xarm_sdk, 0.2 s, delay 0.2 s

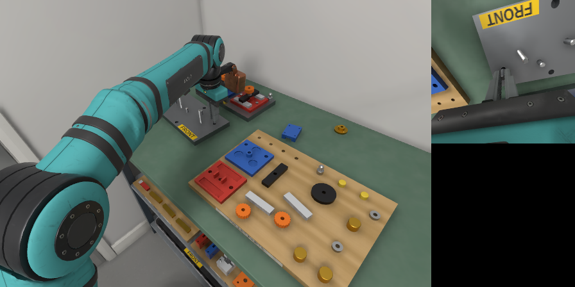R 715 458 51, 0 0 -100, -5 100 0, 9. Camera 359 -126 560, 38 63 -68, 81 -58 -8
arm.set_servo_cartesian([715.5, 457.5, 51.0, -180.0, 0.1, -177.1])
arm.set_gripper_position(66)

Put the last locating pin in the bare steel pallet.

arm.set_servo_cartesian([715.8, 457.8, 41.7, -180.0, 0.1, -177.1])
arm.set_gripper_position(0)
